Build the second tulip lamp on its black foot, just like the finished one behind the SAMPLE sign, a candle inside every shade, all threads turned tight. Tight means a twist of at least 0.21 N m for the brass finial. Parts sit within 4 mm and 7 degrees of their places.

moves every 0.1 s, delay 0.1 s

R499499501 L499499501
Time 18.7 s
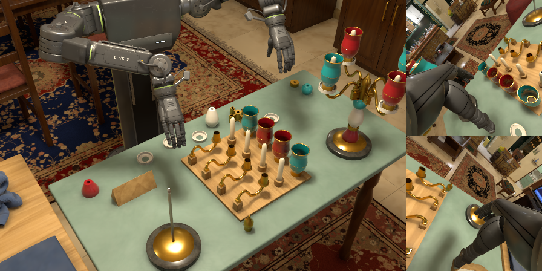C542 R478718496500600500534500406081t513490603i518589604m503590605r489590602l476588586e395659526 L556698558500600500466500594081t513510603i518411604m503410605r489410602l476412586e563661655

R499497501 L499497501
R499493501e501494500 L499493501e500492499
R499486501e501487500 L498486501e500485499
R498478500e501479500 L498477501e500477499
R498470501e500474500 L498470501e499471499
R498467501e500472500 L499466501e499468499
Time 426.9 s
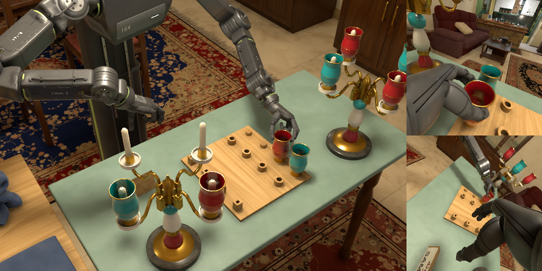C542 R456708496500600500591500542069t512498605i520579606m505580605r492533556l482533550e362658482 L562744519487564424402500517048t513491605i520430606m505433605r492467556l482467550e527700628

Lt500489499i499503499m500504499r500500498l501500499
Lt500481497i499508499m500507498l501500498
Li500508499m500509498r500500497
L499499501t500482497i500510499m499511498l501500498
Lr500500498l500500498
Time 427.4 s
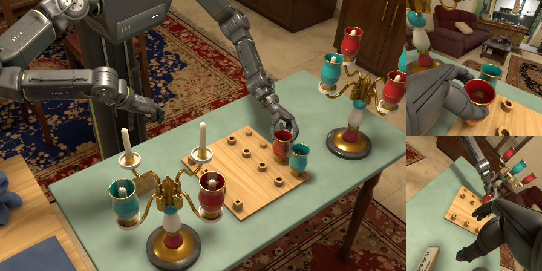C542 R456708496500600500591500542069t512498605i520579606m505580605r492533556l482533550e362658482 L562745519487564424401500517045t513489604i520430605m506433605r492467553l482467548e527701627

L499498501r500500498
L500490501t501482497r500500498l500500498
L500481501
L500472501r500500498l500499498e513488505
L499468501e514486505
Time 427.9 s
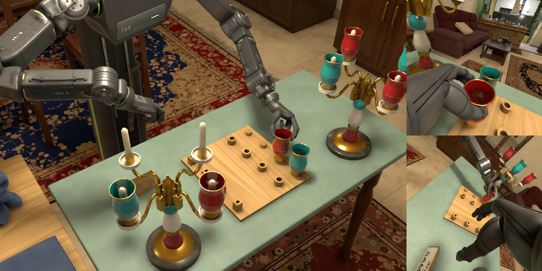C542 R456708496500600500591500542069t512498605i520579606m505580605r492533556l482533550e362658482 L562741519487564424401500517045t512489604i520430605m505433605r492467550l482467545e529699629

L497467499
L493467497500502500500t502482497r500499498l500499499
L482465490500505500500
L471464484500508500500
L460462477500511500500
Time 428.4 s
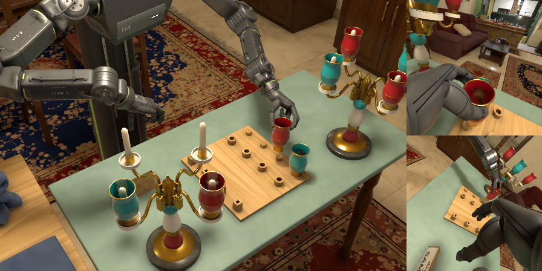C542 R456708496500600500591500542069t512498605i520579606m505580605r492533556l482533550e362658483 L558728516484564425402500521045t513489604i520430605m505433605r492466548l482465543e533695629

L453460473500513500500e510491481
L449458471500514500500r500499499l500500499e510491477
L448459471500515500500e510491473
L448459471500515499500e508492470
L448458471500515499500e506492466
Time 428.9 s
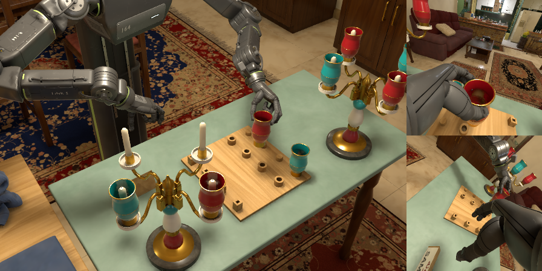C542 R456709496500600500591500542069t512498605i520579606m505580605r492533556l482533550e362658482 L538712505471565429407501538045t513489604i520430605m505433605r492465547l482465543e536692620

L448458471500515500500r499499500e505491463
L448458471500515500500e503490460
L448458471500515500500e502488458
L448458471500514500500e500486455
L448458471500514500500
